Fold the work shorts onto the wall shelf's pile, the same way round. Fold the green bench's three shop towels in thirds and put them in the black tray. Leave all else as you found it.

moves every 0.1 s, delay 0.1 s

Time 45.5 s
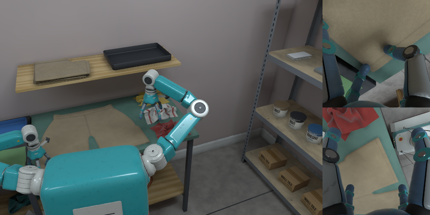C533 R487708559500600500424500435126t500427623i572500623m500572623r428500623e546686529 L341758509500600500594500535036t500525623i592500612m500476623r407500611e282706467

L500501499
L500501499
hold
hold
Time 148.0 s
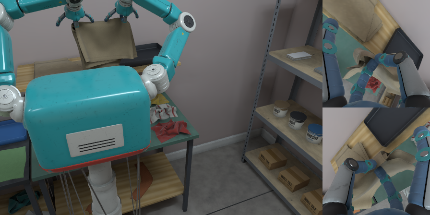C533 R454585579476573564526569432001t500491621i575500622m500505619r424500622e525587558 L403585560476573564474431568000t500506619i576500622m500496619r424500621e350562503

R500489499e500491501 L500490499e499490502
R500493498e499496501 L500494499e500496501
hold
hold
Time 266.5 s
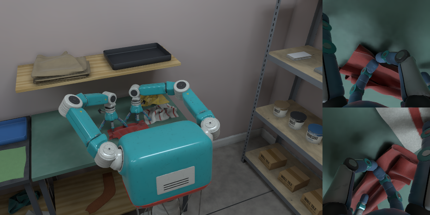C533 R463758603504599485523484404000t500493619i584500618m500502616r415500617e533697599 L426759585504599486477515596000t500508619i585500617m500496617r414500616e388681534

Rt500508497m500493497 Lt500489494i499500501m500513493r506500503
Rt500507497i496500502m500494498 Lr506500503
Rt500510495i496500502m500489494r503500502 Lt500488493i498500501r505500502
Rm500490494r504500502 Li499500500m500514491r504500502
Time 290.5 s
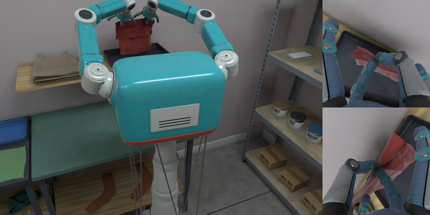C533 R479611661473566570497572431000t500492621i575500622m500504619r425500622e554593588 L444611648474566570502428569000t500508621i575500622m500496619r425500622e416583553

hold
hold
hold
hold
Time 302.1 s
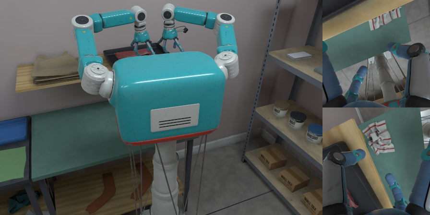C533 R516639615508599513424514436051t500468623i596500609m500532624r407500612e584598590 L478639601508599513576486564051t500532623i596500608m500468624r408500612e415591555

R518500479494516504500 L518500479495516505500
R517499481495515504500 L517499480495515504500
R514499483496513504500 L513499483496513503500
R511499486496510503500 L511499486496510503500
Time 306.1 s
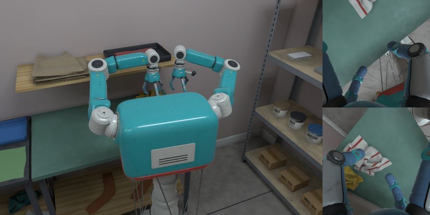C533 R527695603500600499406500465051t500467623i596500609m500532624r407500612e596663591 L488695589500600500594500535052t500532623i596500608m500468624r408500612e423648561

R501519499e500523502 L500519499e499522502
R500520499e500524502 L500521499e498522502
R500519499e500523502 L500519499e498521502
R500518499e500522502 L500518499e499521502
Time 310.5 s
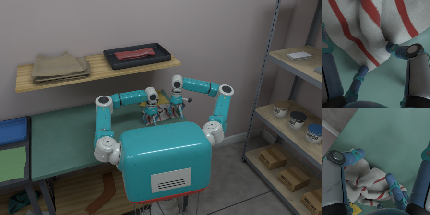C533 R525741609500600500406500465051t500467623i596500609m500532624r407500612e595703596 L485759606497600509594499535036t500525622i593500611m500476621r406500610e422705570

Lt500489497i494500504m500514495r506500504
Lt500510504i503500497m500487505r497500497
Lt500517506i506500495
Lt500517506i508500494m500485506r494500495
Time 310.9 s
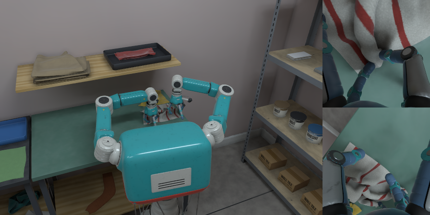C533 R525741609500600500406500465051t500467623i596500609m500532624r407500612e595703596 L484759606497600508594500535027t500520620i592500612m500480621r407500611e422705570

Lt500514505m500492502
Lt500507503m500497501
Lt500499500i499500501m500504499r501500501
Lt500493498i497500502m500511497r503500503
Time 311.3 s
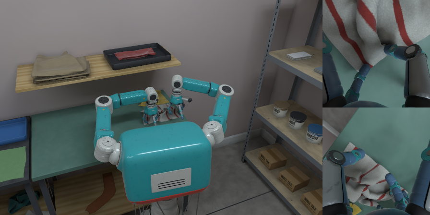C533 R525741609500600500406500465051t500467623i596500609m500532624r407500612e595703596 L484759606497600509594499535036t500525622i596500609m500476622r404500609e421705570

Lt500488496i495500504m500518493r505500504
Lt500488495i494500505m500517492r505500504
Lt500489496i495500504m500515493r505500504
Lt500496500i495500504m500505499r505500504
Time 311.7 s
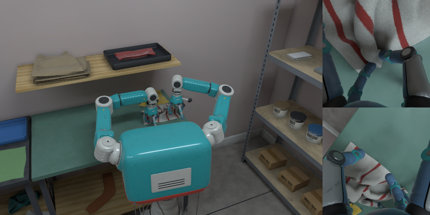C533 R525741609500600500406500465051t500467623i596500609m500532624r407500612e595703596 L485760606497600508594500535008t500513618i591500613m500492616r409500612e422705570

Lt500500502i495500504m500499503r506500504
Lt500502503i494500504m500496504
Lt500502503i496500502m500496504r506500504
Lt500501502i499500501m500496503r502500502
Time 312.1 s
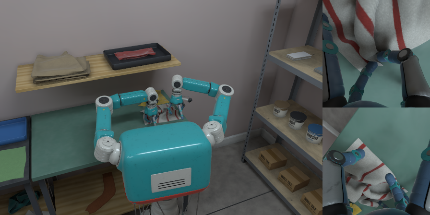C533 R525741609500600500406500465051t500467623i596500609m500532624r407500612e595703596 L485759606497600508594500535005t500511619i585500617m500493618r412500615e422705570

Lt500503502i507500495m500494503r499500499
Lt500506503i513500490m500491504r496500497
Lt500507503i511500492m500491503r495500496
Lt500509504m500492503r493500495
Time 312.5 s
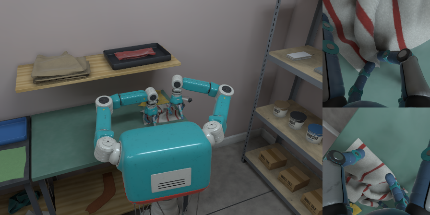C533 R525741609500600500406500465051t500467623i596500609m500532624r407500612e595703596 L485759606497600508594500535011t500512620i588500615m500488621r412500616e422705570

Lt500509504m500492503r495500496
Lt500502501i504500496m500501500r494500494
Lt500495499i501500499m500509497r498500498
Lt500490496i498500502m500517492r503500502
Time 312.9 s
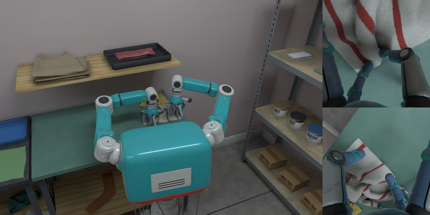C533 R525741609500600500406500465051t500467623i596500609m500532624r407500612e595703596 L485759606497600508594500535015t500514621i593500611m500486622r406500610e422705570

Lt500489494i496500503m500518490r505500504
Lt500490495i495500504m500515491
Lt500493497i495500504m500510495r505500504
Lt500492496i495500504m500511493r506500504
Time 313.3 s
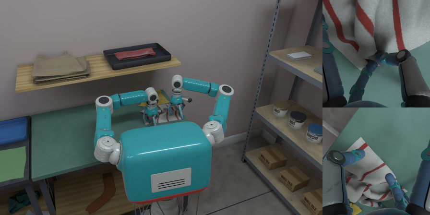C533 R525741609500600500406500465051t500467623i596500609m500532624r407500612e595703596 L485759606497600508594500535000t500508619i588500615m500495618r411500614e422705570

Lt500491495i497500502m500512492
Li498500501m500513492r506500504
Lt500490495r506500503
Li498500501
Li496500502m500514491r506500503
L500500500t500490494i495500503r506500503
hold
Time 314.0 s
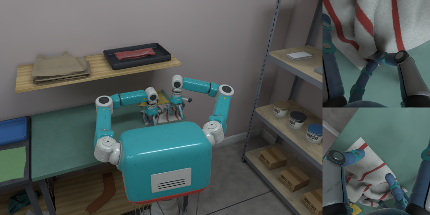C533 R525741609500600500406500465051t500467623i596500609m500532624r407500612e595703596 L485759606497600508594500535000t500507620i583500618m500494619r416500617e422705570

Li496500502
Li498500501
hold
Li498500500
hold
Li498500501
Li499500501
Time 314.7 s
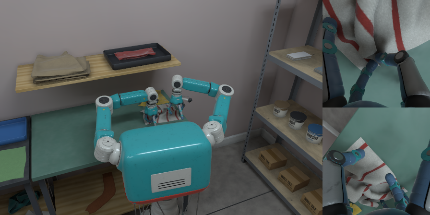C533 R525741609500600500406500465051t500467623i596500609m500532624r407500612e595703596 L485759606497600508594500535000t500507620i576500622m500494619r417500617e422705570

Li499500501
hold
R500499499 L499497499
R498500499 L498493499
R496500499 L496486499
R495500498 L494479497r503500502
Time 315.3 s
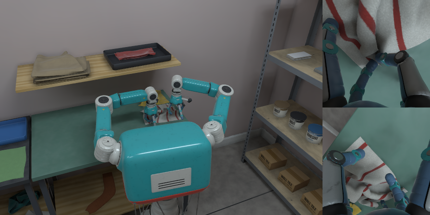C533 R524742609500600500406500465051t500467623i596500609m500532624r407500612e595703597 L484757606497600508594500535000t500507620i576500622m500494619r420500619e421703570

R494501497 L489478496r503500502
R494501498 L484482495r503500502
R494501498 L480487494r503500502
R494501497 L477491493
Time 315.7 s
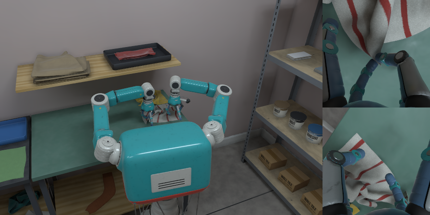C533 R522743608500600500406500465051t500467623i596500609m500532624r407500612e593703597 L478750605497600508594500535000t500507620i576500622m500495619r423500621e417700568

R493501497 L474494493
R493501498 L474495493
R494501498 L474495492
R494501498 L474495492
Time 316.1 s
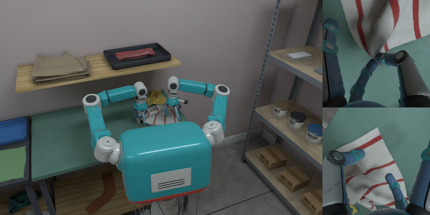C533 R519744608500600500406500465051t500467623i596500609m500532624r407500612e590704598 L467748602497600508594500535000t500507620i576500622m500495619r424500622e407699565

R494500498 L477495493
R496500499 L483496495
R498500499 L490497497
Lt500490494m500515490
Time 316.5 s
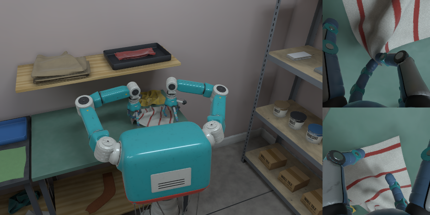C533 R517744607500600500406500465051t500467623i596500609m500532624r407500612e588704599 L458746600497600508594500535000t500507620i576500622m500495619r424500622e397698560

hold
hold
hold
hold
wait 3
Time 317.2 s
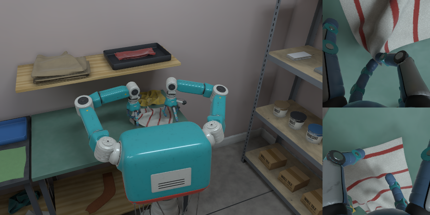C533 R517745607500600500406500465051t500467623i596500609m500532624r407500612e588704599 L458746600497600508594500535000t500507620i576500622m500495619r424500622e397698560

hold
hold
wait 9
R499499498500502500500
R498500496500503500500
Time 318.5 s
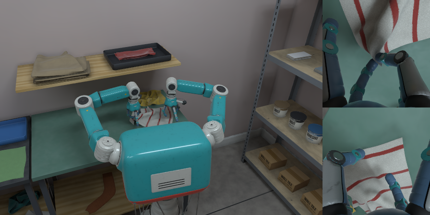C533 R517745607500600500406500465051t500467623i596500609m500532624r407500612e588704599 L458746600497600508594500535000t500507620i576500622m500495619r424500622e397698560

R496501494500505500500
R495501492501507500500
R494502491501508500500
R493502490501509501500
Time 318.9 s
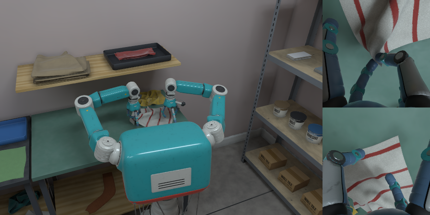C533 R515746605500600501404500473051t500467623i596500609m500532624r407500612e586705599 L458746600497600508594500535000t500507620i576500622m500495619r424500622e397698560

R493503490501510501500
R493503490501509500500
R493502490501509500500
R493502491501510500500 Lt500489494
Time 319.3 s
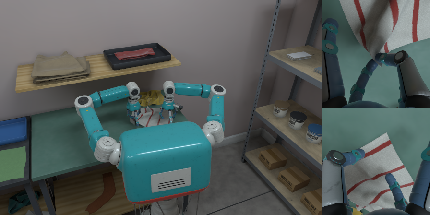C533 R512747601500600502401500485051t500467623i596500609m500532624r407500612e584705600 L458746600497600508594500535000t500507620i576500622m500495619r424500622e397698560

R493503491501510500500
R493504491501509500500
R495508492501507500500 Lt500489493
R496513494500504500500 Lm500516489
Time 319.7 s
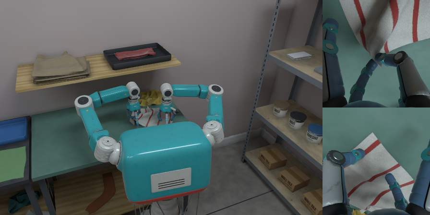C533 R509749598500600504400500500051t500467623i596500609m500532624r407500612e581705601 L458746600497600508594500535000t500507620i576500622m500494619r424500622e397698560

R498517496500502500500e498506501
R499518497
R500514498
R500509499
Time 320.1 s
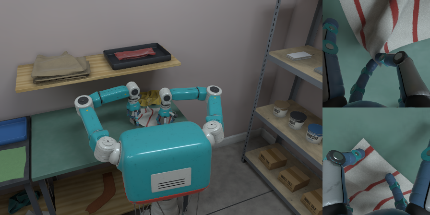C533 R508756596501600504400500504051t500467623i596500609m500532624r407500612e580707601 L458746600497600508594500535000t500507620i576500622m500494619r424500622e397698560

R500505499m500501500
hold
Rt500501500
Rm500502500
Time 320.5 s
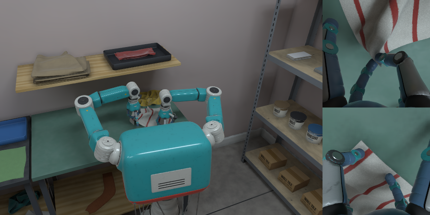C533 R507758596501600504400500504051t500467623i596500609m500532622r407500612e580708601 L458746599497600508594500535000t500507620i576500622m500494619r424500622e397698560

Rm500502501
Rt500503501m500500501
Rt500506499m500492499r497500498
Rt500512496i497500503m500482494r500500499
Rt500517494i494500505m500475491r503500502
Rt500514495i494500505r505500504
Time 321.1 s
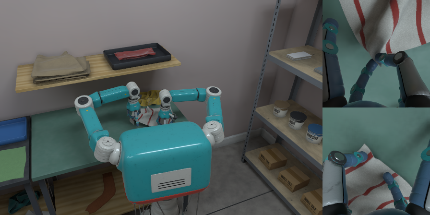C533 R507758596501600504400501504026t500478619i594500611m500518618r408500612e580709601 L458746600497600508594500535000t500507620i576500622m500494619r424500622e397698560

R499501499t500507499i494500504m500491497r505500504 L500498499
Rt500500502i495500504m500500502r505500504
Rt500497504i494500504m500505505r506500504
Rt500496504i495500503m500505504
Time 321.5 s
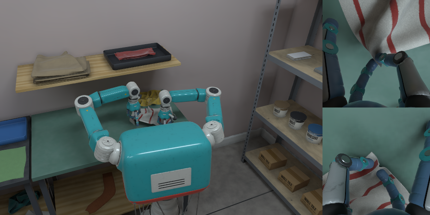C533 R507759596500600504400500504013t500485618i588500616m500511618r413500616e579709601 L458746599497600508594500535000t500507620i576500622m500494619r424500622e397698560

Rt500494503i499500500m500506503r501500500
Rt500492503i507500495m500510504r493500495
R500501500t500490503i511500492m500513504r489500492
Rt500490504i510500492m500513504
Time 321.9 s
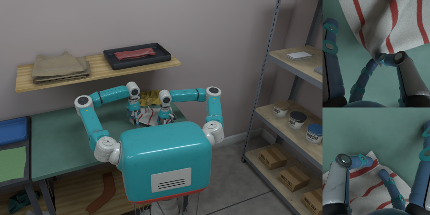C533 R507758596500600504400500504021t500481620i590500614m500516620r410500614e579709601 L458746599497600508594500535000t500507620i576500622m500494619r424500622e397698560

Rt500490504m500514504r494500495
Rt500490504m500513504
Rt500489503m500512503
Rt500494502m500506502
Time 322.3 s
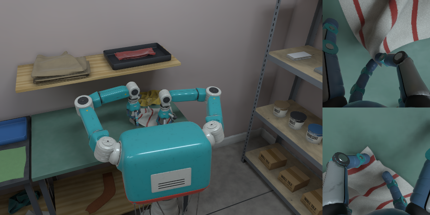C533 R507758596500600504400500504034t500477622i596500609m500524622r405500610e579709601 L458746599497600508594500535000t500507620i576500622m500494619r424500622e397698560

Rt500503500i499500501m500495499r499500499
Rt500510497i497500503m500485495r502500501
R500503499t500516494i495500504m500477490r504500503
Rt500514494i495500504m500480490r506500505
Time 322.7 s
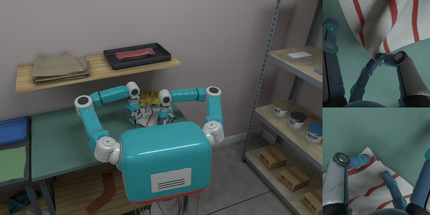C533 R507758596501600504400500504024t500481620i595500610m500518620r407500612e579709601 L458746599497600508594500535000t500507620i576500622m500494619r424500622e397698560

Ri495500504m500487494r505500503
Rt500487506i504500497m500516508r493500494
Rt500488507m500515510
Rt500489507m500517509
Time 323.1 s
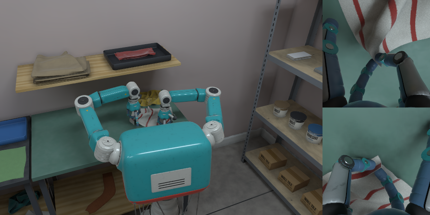C533 R506759596500600504400500504009t500487618i593500612m500510618r410500614e579709601 L458746599497600508594500535000t500507620i576500622m500494619r424500622e397698560

R500500500t500492504m500509504
Ri501500499m500508503r498500498
Rt500464503m500502502
Rt500470501
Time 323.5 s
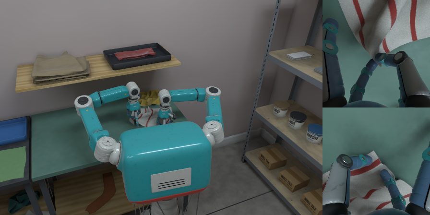C533 R506758596500600504400500504023t500481622i596500609m500518622r404500609e579709601 L458746599497600508594500535000t500507620i576500622m500494619r424500622e397698560

R500503499t500483501
Rt500504499
Rt500511500m500502501
Rt500511500
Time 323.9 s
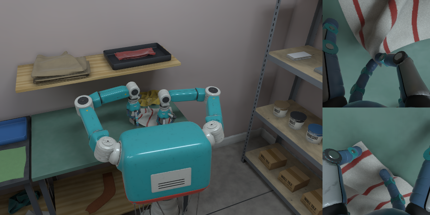C533 R506758596501600504400500504040t500464623i596500609m500517622r404500608e578708601 L458746599497600508594500535000t500507620i576500622m500494619r424500622e397698560

Rt500511500
Rt500511501
Rt500502500m500495499r500500501
Rt500507497i496500503m500485494r503500503
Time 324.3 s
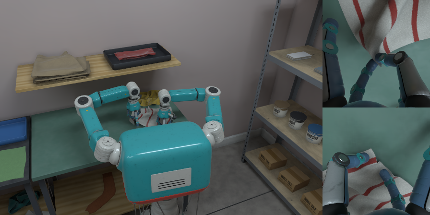C533 R506758596501600504400500504025t500478623i596500609m500517622r403500608e578708601 L458746599497600508594500535000t500507620i576500622m500494619r424500622e397698560

Rt500512493i495500504m500475487r505500504
Rt500513494i495500504m500478487r507500506
Rt500508497i495500504m500487493r507500505
Rt500494506i504500497m500521509r497500497
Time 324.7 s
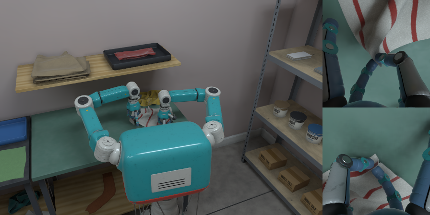C533 R506759596501600504400500504000t500486618i592500612m500500615r410500614e579709601 L458746600497600508594500535000t500507620i576500622m500494619r424500622e397698560

Rt500495504i504500497m500508506r493500494
Rt500501501i499500500m500499501r494500495
R500501500t500498503i503500498m500509503r492500493
Rt500499502m500503502
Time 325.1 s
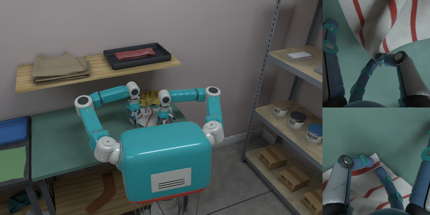C533 R506758596500600504400500504006t500486620i592500612m500506620r409500613e579709601 L458746599497600508594500535000t500507620i576500622m500494619r424500622e397698560

Rt500502501i502500499m500499500r496500496
R499501499t500504499i495500504m500493497r501500500
Rt500508497i495500504m500487493r503500502
Rt500510495i495500504m500485490r503500502
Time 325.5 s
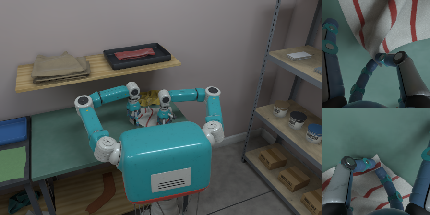C533 R506758596500600504400500504002t500490620i593500611m500505619r410500614e578709601 L458746600497600508594500535000t500507620i576500622m500494619r424500622e397698560

Rt500509495i495500504m500486490r502500502
Rt500510495i494500504m500485490r501500501
R499500500
Ri495500503
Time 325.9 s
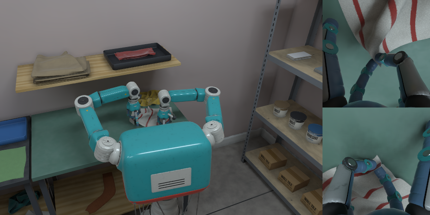C533 R506758596500600504400500504000t500491620i586500617m500505619r414500617e578709601 L458746599497600508594500535000t500507620i576500622m500494619r424500622e397698560

R499500499t500510494i494500503m500484489r501500500
Ri494500503
Ri494500503
Ri494500503r504500502
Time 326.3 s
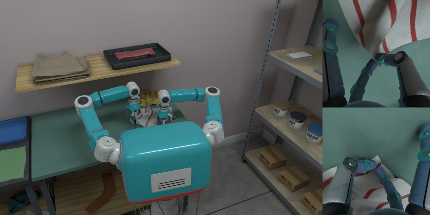C533 R505758596500600504400500504000t500491620i580500620m500505619r416500618e578709601 L458746599497600508594500535000t500507620i576500622m500494619r424500622e397698560

Rr506500503
hold
Rr505500503
Rr504500502
R500500500
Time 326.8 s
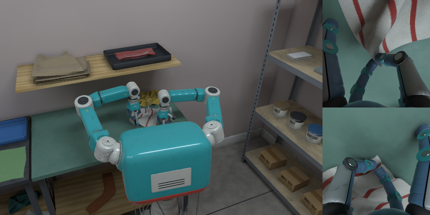C533 R505758596500600504400500504000t500491620i579500620m500505619r422500621e578709602 L458746599497600508594500535000t500507620i576500622m500494619r424500622e397698560

hold
hold
R500500499
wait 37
R500499500 L500498499
R500496501502499501500 L499497498501500500500
R501491502503497501500 L498494497503500501500
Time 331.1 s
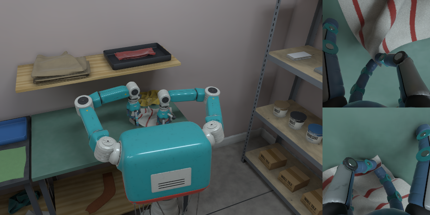C533 R505758596500600504400500504000t500491620i578500621m500505619r424500622e578709602 L458746599497600508594500535000t500506620i576500622m500494620r424500622e397698560

R501485503505495502500 L497491496504500501500
R501480504506494502500 L496490495504500501500
R501476505508493503500 L495487494505500502500
R501473506510492503500 L495485492507500503500
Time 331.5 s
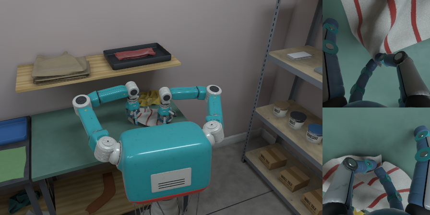C533 R505752598497599511400497496000t500491620i576500622m500504619r424500622e579706601 L456743598495599514594500535000t500506620i576500622m500494620r424500622e395696559

R500472507511492503500 L495483493509500504500
R499473508512492502500 L495482494510500504500
R498474508513493502500 L495481495511500504500
R498475507513493502500 L496482494512500504500
